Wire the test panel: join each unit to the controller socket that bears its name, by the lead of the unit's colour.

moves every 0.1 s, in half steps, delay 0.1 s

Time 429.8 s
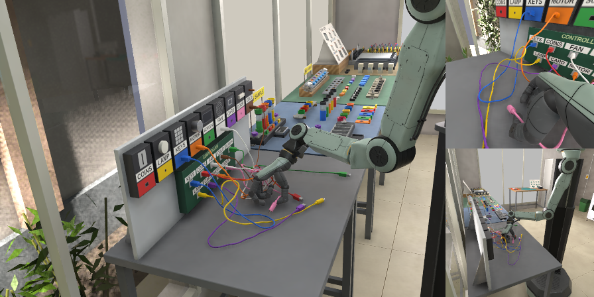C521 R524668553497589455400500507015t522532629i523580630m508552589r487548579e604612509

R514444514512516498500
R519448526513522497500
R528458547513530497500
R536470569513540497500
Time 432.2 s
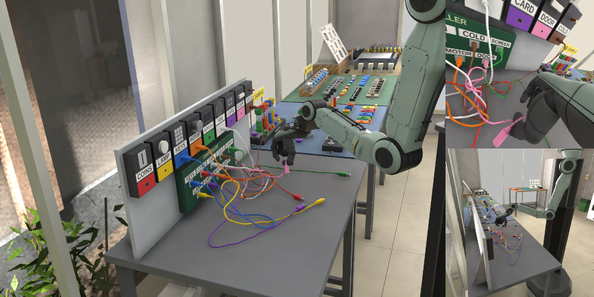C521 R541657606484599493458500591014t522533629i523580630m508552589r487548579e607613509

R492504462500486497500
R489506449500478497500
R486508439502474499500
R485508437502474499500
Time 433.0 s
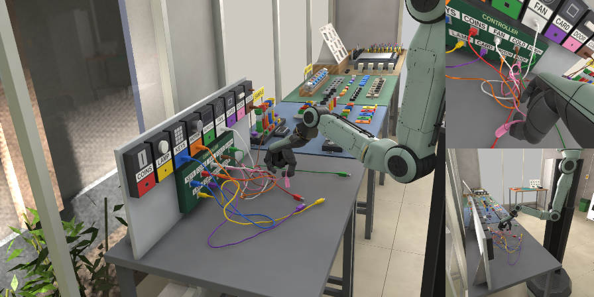C521 R535660582491599492431500572014t522533629i523580630m508552589r487548579e613615497

R480512441502482496500
R482516450502484496500
R488520466503488497500
R495524481503492497500
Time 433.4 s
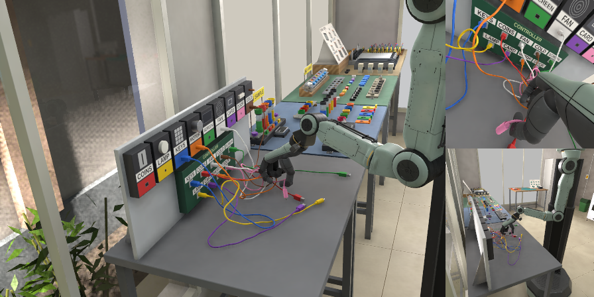C521 R531663570495600493422500562014t522533629i523580630m508552589r487548579e615615493

R499524496
R503522503502500499500
R502516506
R503512503502500499500
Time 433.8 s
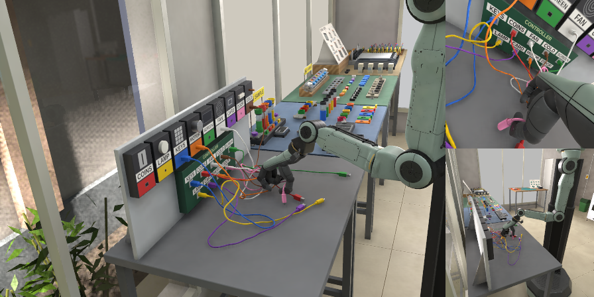C521 R531668570497600495420500561014t522533629i523580630m508552589r487548579e615615492

R500504503
hold
hold
hold
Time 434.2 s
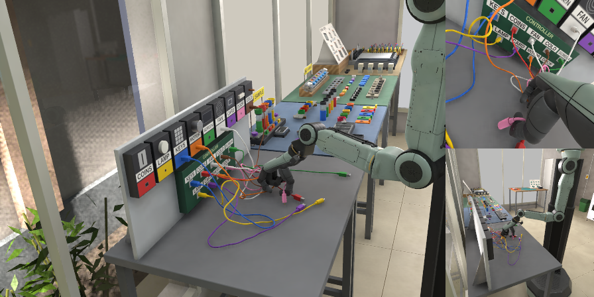C521 R531669570497600496420500560014t522533629i523580630m508552589r487548579e615615492

Rt500496500i499504500
Rt500493500i499507500
Rt500490501i499510500
Rt498489506i498510506
Rt497489512i497509511
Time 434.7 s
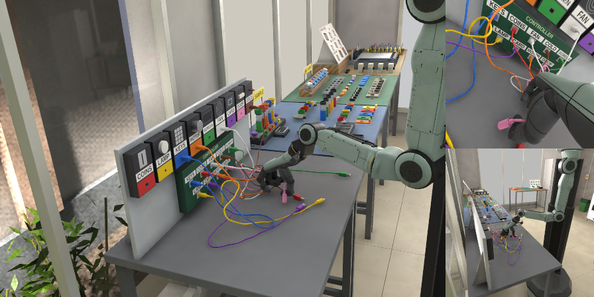C521 R531669570497600496420500560024t522526629i522587631m508552589r487548579e615615492

Rt498490515i498510516
Rt499493512
hold
hold
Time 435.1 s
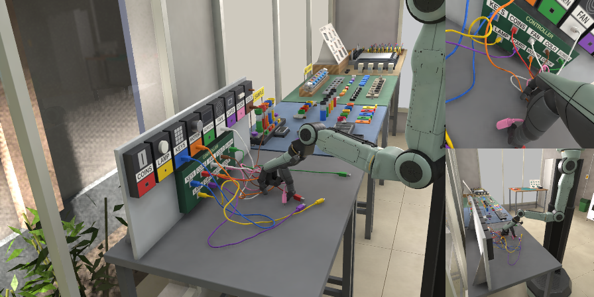C521 R531669570497600496420500561045t519512647i519600648m508552589r487548579e615615492

hold
Rt500499499
Rt500498499
R502500499
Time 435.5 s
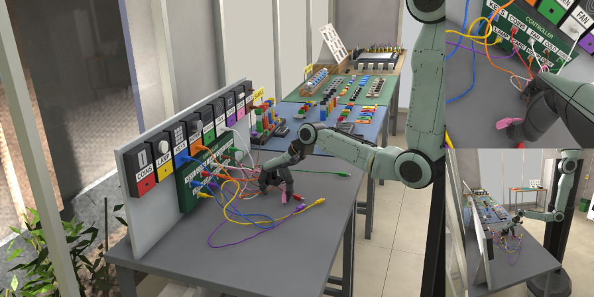C521 R531669570497600496420500561045t520512648i519600649m508552589r487548579e615615492

hold
hold
R498498501
hold
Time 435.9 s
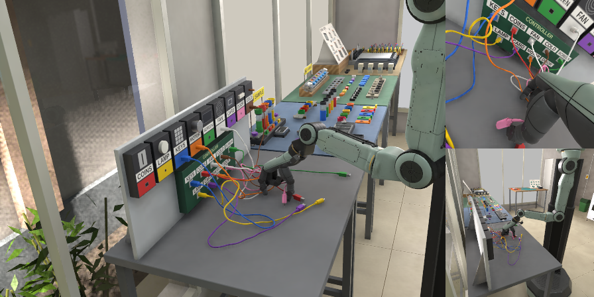C521 R531669570497600496420500561046t519511647i519601649m508552589r487548579e615615492

R500498500
hold
R500498500
hold
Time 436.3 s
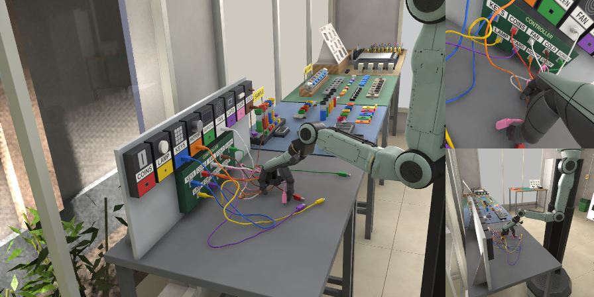C521 R531669570497600496420500560046t520511647i519601649m508552589r487548579e615615492

R500498500
hold
hold
R502492499t500501500i500498497
R505482496t500505494i500495491
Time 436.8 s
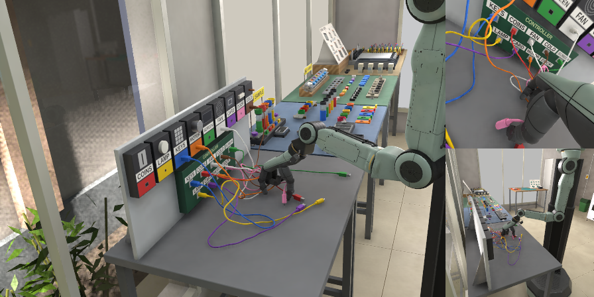C521 R531668570497600496420500560046t520511647i520600648m508552589r487548579e615615492

R508470494t501509486i501493486
R508458491501500502500t502510483i502492486
R502450490502498506500t502509488i502491491
R495448491503498510500t501509495i501491497
